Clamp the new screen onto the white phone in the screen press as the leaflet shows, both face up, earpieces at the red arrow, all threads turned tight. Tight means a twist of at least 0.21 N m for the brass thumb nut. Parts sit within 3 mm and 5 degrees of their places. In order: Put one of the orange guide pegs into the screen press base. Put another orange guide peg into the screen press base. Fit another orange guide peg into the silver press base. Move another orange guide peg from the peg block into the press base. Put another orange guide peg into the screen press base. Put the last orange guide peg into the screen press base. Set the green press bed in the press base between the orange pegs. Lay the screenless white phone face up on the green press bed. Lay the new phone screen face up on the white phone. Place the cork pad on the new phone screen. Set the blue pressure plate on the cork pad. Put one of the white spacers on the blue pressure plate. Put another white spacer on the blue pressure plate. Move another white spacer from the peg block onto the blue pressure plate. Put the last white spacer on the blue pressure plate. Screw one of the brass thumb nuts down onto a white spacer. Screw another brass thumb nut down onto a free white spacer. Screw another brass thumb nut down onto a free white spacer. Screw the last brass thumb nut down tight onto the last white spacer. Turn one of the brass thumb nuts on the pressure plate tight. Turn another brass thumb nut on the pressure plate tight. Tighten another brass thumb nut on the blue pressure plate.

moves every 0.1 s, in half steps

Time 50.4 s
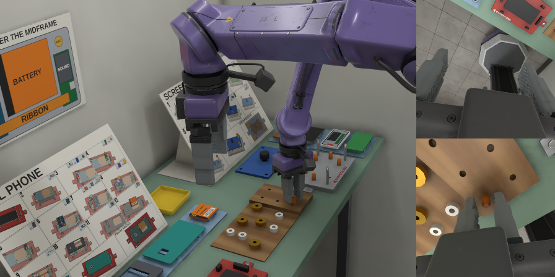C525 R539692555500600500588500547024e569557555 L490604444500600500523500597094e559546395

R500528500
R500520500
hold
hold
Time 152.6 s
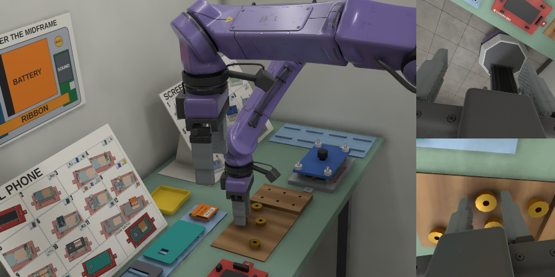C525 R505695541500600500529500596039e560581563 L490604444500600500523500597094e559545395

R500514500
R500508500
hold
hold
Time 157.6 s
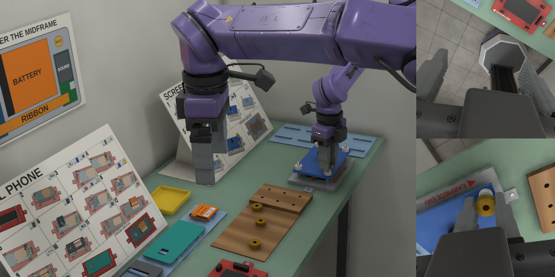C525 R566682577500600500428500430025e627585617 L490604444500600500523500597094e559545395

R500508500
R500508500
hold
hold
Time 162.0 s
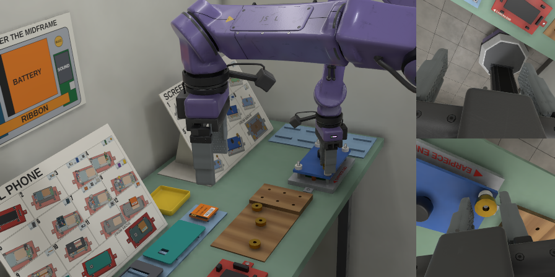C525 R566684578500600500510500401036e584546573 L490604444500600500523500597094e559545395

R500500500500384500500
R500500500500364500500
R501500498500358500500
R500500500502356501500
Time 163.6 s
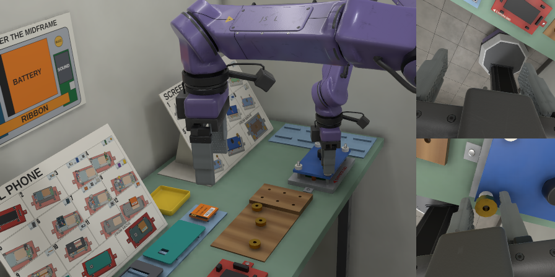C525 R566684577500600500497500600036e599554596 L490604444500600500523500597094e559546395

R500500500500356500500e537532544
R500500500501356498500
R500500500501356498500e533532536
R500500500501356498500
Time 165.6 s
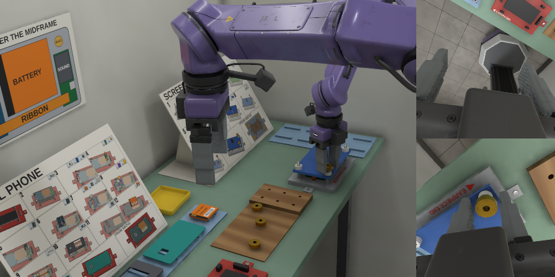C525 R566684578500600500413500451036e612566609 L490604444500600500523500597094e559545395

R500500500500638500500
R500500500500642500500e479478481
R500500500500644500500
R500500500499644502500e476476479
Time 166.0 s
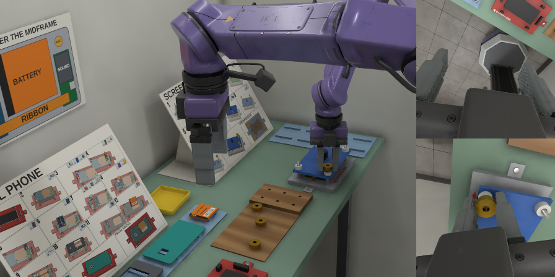C525 R566684577500600500403500525027e609562606 L490603444500600500523500597094e559546395

R500500500499644502500
R500500500500644500500e474476475
R500500500500646500500
R500500500500646500500e470472467
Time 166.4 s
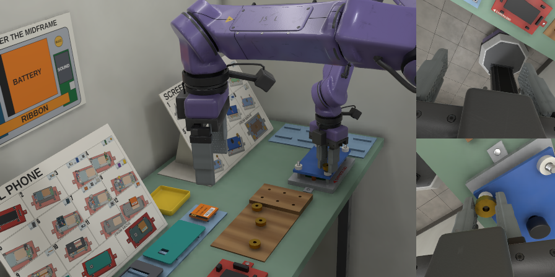C525 R566684577500600500449500586027e604558602 L490604444500600500523500597094e559545395

R500500500500646500500
R500500500500646500500e465470457
R500500500500646500500
R500500500500644500500e459470448
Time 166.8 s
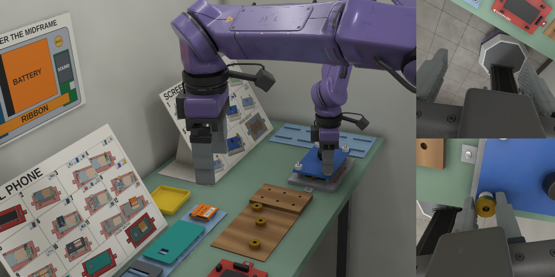C525 R566684578500600500525500597027e599554596 L490604444500600500523500597094e559546395

R500498500499644502500
R500498500499644502500e457474439
R500498500500644500500
R500498500500646500500e461482439
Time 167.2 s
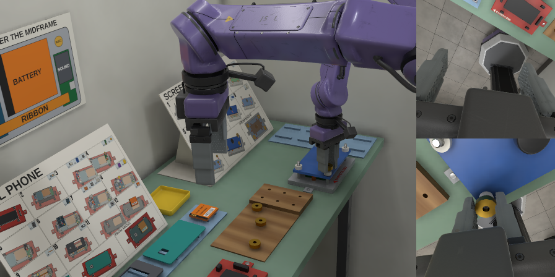C525 R566684578500600500586500551027e592549586 L490604444500600500523500597094e559545395

R500498500502644501500
R500498500502644501500
R500498500502644501500
R500498500500644500500e482496468
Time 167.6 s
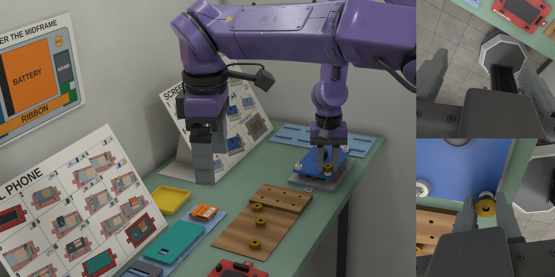C525 R566684578500600500597500475027e586547577 L490604444500600500523500597094e559545395

R498498499499644502500
R498498499499644502500
R498498499500644500500
R500498500500644500500
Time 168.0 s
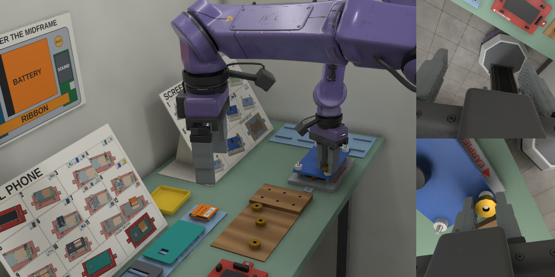C525 R566684578500600500550500414027e584547573 L490603444500600500523500597094e559545395

R500498500500638500500e484498465
R498498499502600501500
R497498500502552501510
R497498500502482501509
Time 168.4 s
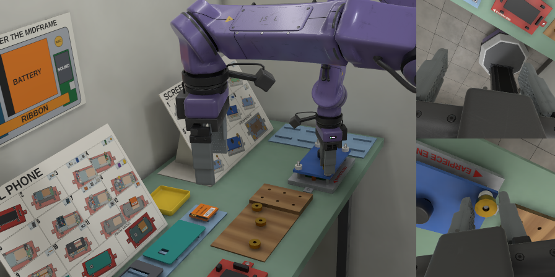C525 R566684578500600500502500400037e582547569 L490604444500600500523500597094e559545395

R500498500500422500500
R500500500501382498500
R502502501501364498500
R500502500501358498500
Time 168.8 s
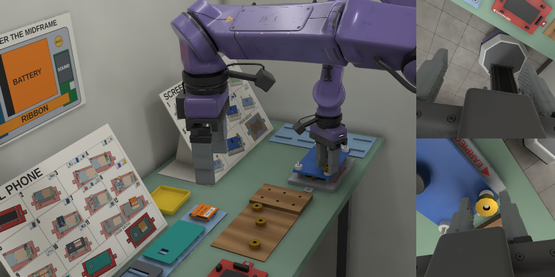C525 R566684578500600500558500418036e582547570 L490604444500600500523500597094e559545395

R500500500500356500500
R500500500500356500500
R500498500500356500500e517502531
R503500500500356500500
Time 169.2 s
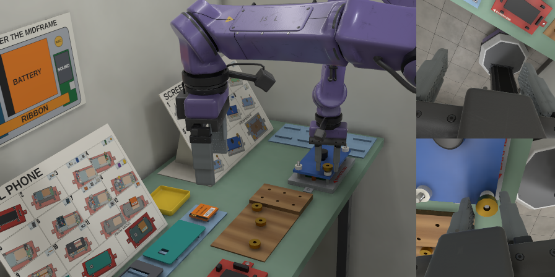C525 R566684578500600500599500483036e584547574 L490604444500600500523500597094e559545395

R502500501501356498500
R502500501501356498500e522506537
R500500500501356498500
R500500500500356500500
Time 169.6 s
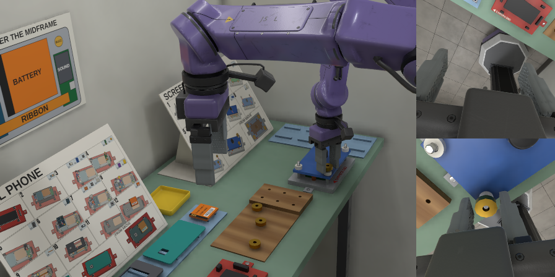C525 R566684577500600500581500558036e587548579 L490604444500600500523500597094e559546395

R500500500500356500500e537514559
R500500500500356500500
R499500502500356500500e547524567
R499500502500356500500e548528565
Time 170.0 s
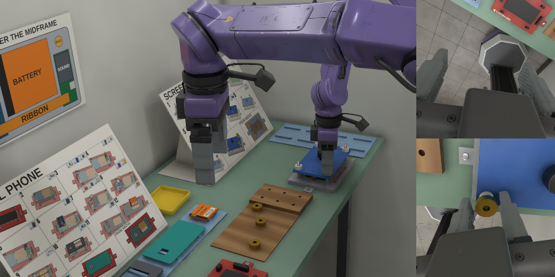C525 R566684577500600500516500599036e593550589 L490604444500600500523500597094e559545395

R499500502502356501500
R500500500502356501500e543530556
R500500500502356501500
R500500500501356498500e539534548
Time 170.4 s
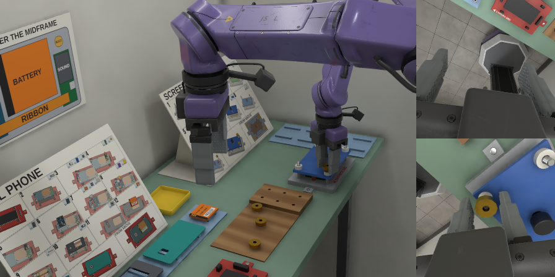C525 R566684578500600500442500581036e600555598 L490603444500600500523500597094e559545395

R500500500501356498500
R500500500501356498500
R500500500500356500500e531528532
R500500500500356500500
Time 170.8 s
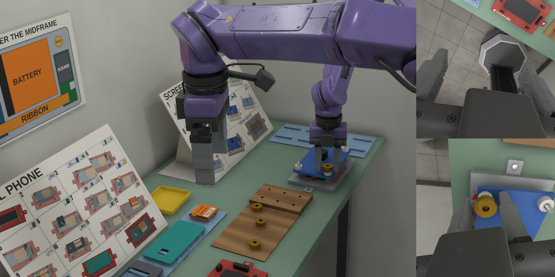C525 R566684578500600500401500517036e605559603 L490604444500600500523500597094e559545395

R500500500500356500500e531528529
R502500501500354500500
R500500500500362500500e526526522
R500500500500398500500
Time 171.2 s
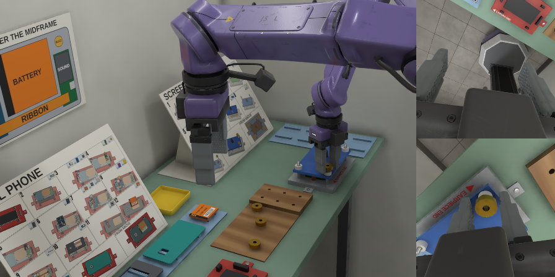C525 R566684578500600500417500444036e610564607 L490604444500600500523500597094e559545395

hold
hold
hold
hold
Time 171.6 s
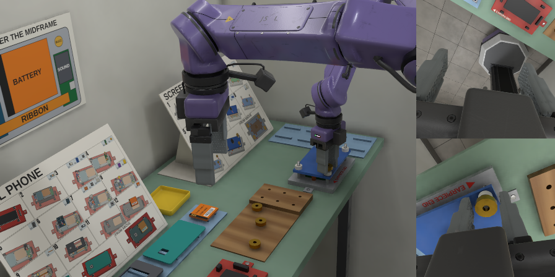C525 R566684578500600500428500431036e611565608 L490604444500600500523500597094e559545395

hold
R501500498500544500464
R501500498500586500500e487488490
R500500500500622500500
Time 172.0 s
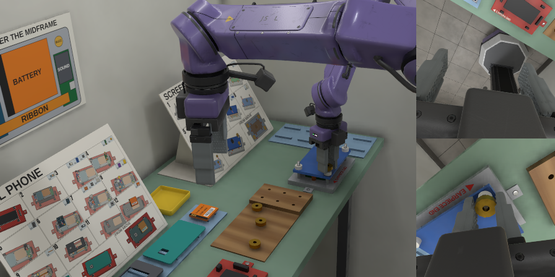C525 R566684578500600500413500451026e610564608 L490603444500600500523500597094e559545395

R500500500500638500500e479478481
R500498500500642500500
R500498500500644500500e475474473
R500498500500644500500
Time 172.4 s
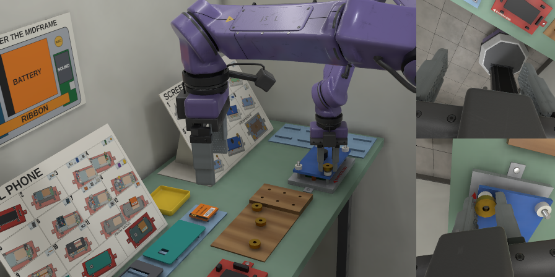C525 R566684578500600500403500525026e606560604 L490604444500600500523500597094e559545395

R500498500500646500500e470472470
R500498500500646500500
R500498500500646500500e468472463
R500498500500646500500
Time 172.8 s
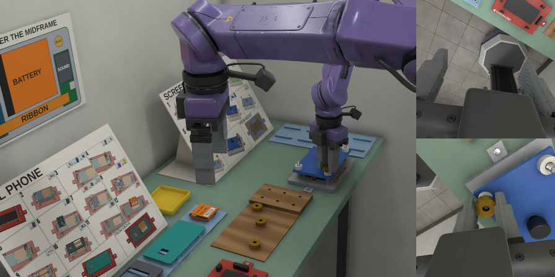C525 R566684578500600500449500586025e601556599 L490604444500600500523500597094e559545395

R500498500500644500500e464472452
R500498500499644502500
R500498500499644502500e458472443
R497498500500646500500
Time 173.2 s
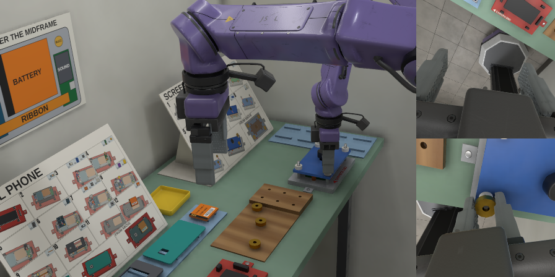C525 R566684577500600500525500597025e595551591 L490603444500600500523500597094e559546395

R497498500500646500500e458478440
R499498502500646500500
R499498502500644500500
R499498502502644501500
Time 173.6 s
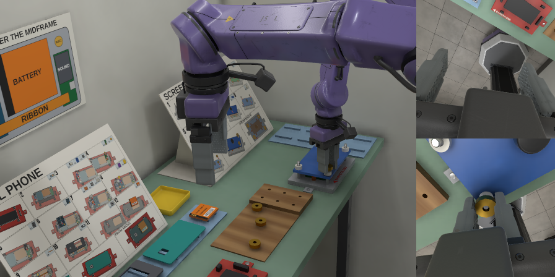C525 R566684577500600499586500550025e588548581 L490604444500600500523500597094e559545395

R499498502502644501500
R499498502502644501500
R499498502502644501500
R499498502502644501500
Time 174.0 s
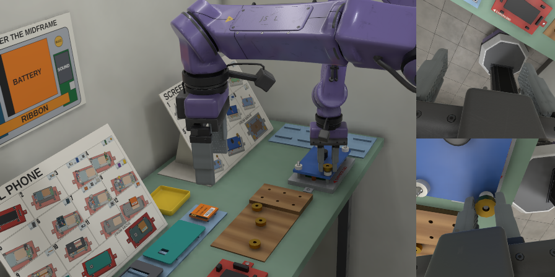C525 R566684577500600500594500466025e584547574 L490604444500600500523500597094e559545395

R499498502500646500500e490498480
R499498502500646500500
R499498502500644500500
R499498502500644500500
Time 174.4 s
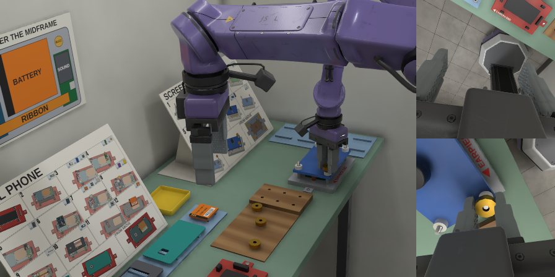C525 R566684578500600500550500414025e582547572 L490604444500600500523500597094e559545395

R500498500500636500500
R500498500502600501500
R500498500502552501511
R500498500502482501500
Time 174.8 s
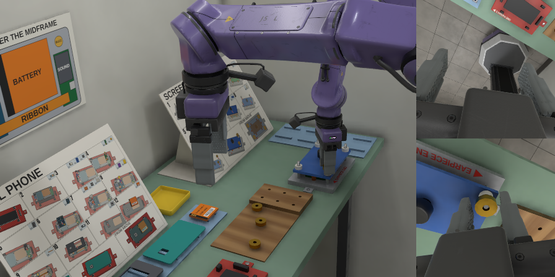C525 R566684578500600500502500400036e581547569 L490604444500600500523500597094e559545395

R500500500500422500500
R500500500500382500500
R500500500500364500500
R500500500500358500500
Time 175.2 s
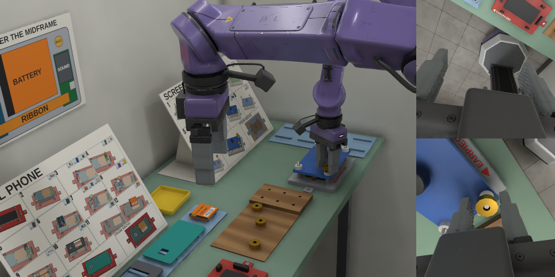C525 R566684578500600500558500418036e582547571 L490604444500600500523500597094e559545395

R501500498501356498500
R500500500501356498500e515502527
R500500500501356498500
R500500500500356500500
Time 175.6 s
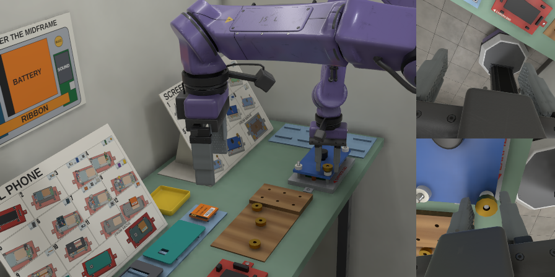C525 R566684577500600500599500483036e584547574 L490604444500600500523500597094e559546395

R502500501500356500500
R502500501500356500500
R502500501501356498500
R500500500500356500500e529510550
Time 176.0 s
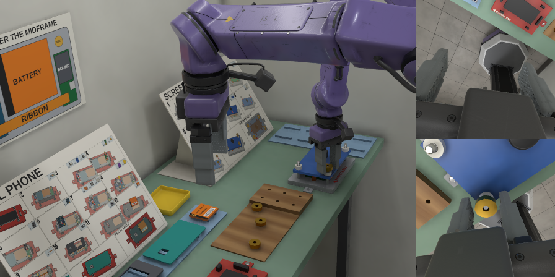C525 R566684578500600500581500558036e587548579 L490604444500600500523500597094e559546395

R500500500500356500500e537514559
R500500500500356500500e544520567
R499500502502356501500e547524567
R499500502502356501500
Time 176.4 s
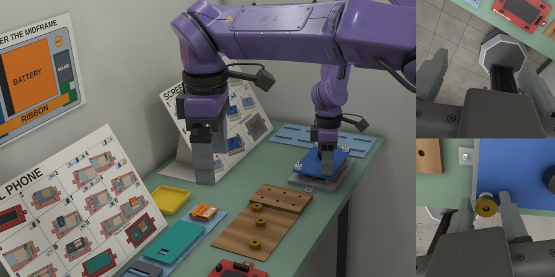C525 R566684578500600500516500599036e593550589 L490604444500600500523500597094e559545395

R500500500503356500500e545530560
R500500500501356498500
R500500500501356498500
R500500500500356500500e538530542
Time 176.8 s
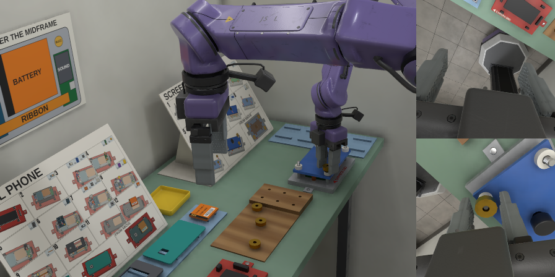C525 R566684578500600500442500581036e600555598 L490604444500600500523500597094e559545395

R500500500500356500500
R500498500500356500500e536530535
R500498500500356500500
R500500500500356500500e530528530
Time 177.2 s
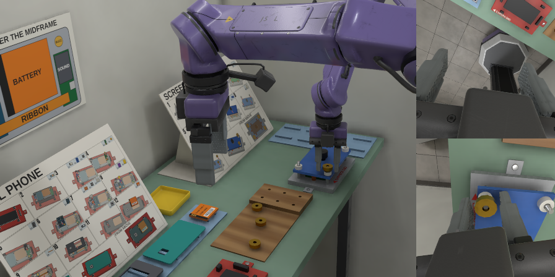C525 R566684578500600500400500507036e607561605 L490604444500600500523500597094e559546395

R500500500500356500500
R500500500502356501500e524526524
R502500501502362501500
R500500500500398500500
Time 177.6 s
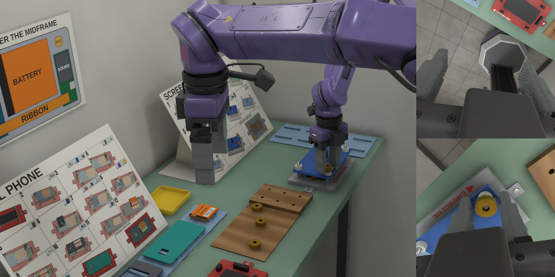C525 R566684578500600500417500444036e610564607 L490604444500600500523500597094e559545395

R500500500500440500500
hold
hold
hold
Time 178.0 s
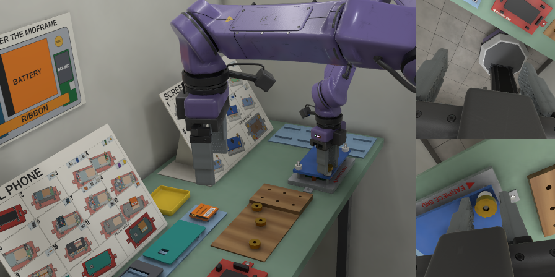C525 R566684578500600500428500430036e610565608 L490604444500600500523500597094e559545395

hold
R500500500500544500464e497496498
R500500500500588500500
R500500500500624500500e482482484
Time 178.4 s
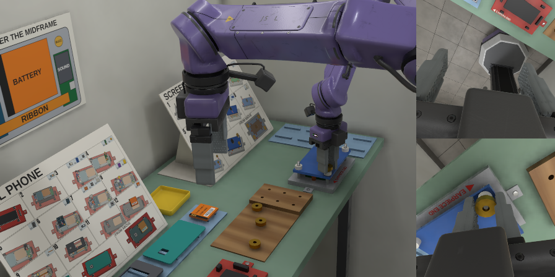C525 R566684578500600500413500451026e610564608 L490603444500600500523500597094e559545395

R500500500500638500500
R500500500500642500500e477476477
R500500500500644500500
R500500500500644500500e474476475
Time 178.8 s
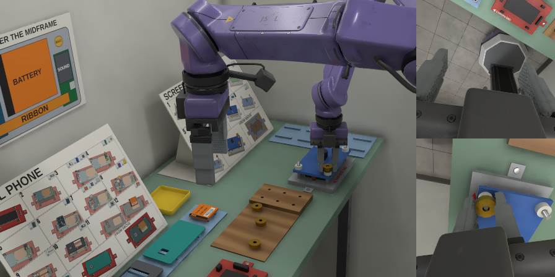C525 R566684578500600500403500525025e606560604 L490604444500600500523500597094e559546395

R500500500500646500500
R500500500500646500500e470474467
R500500500500646500500
R500500500500644500500e466472459
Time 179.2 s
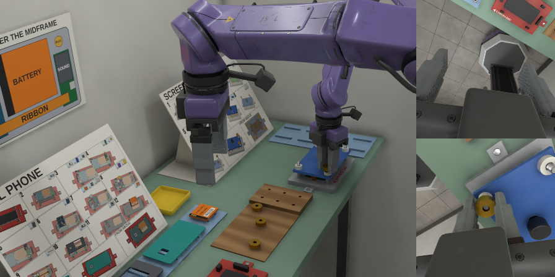C525 R566684578500600500449500586025e601556599 L490604444500600500523500597094e559546395

R500500500499644502500
R500500500499644502500e459472448
R500500500499646502500
R500500500500646500500
